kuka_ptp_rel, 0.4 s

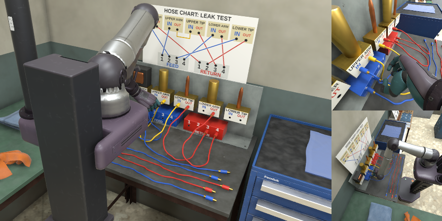R joints -11 73 24 87 80 -58 18, 607 143 125, 53 15 -83, 11 -99 -11, 15, tips 16 26 107, 18 68 108, 6 44 75, -9 40 66, -21 39 60. Torso joints 907. Base. Camera -553 -469 802, 80 36 -47, 44 -90 5

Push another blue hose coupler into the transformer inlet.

PTP_REL {A1 6.23, A2 -7.83, A3 -6.36, A4 14.08, A5 -12.24, A6 6.54, A7 -10.37}
GRIP(14.6)
SET_ring({ring_x -1.1, ring_y 0.1, ring_z 0.0})
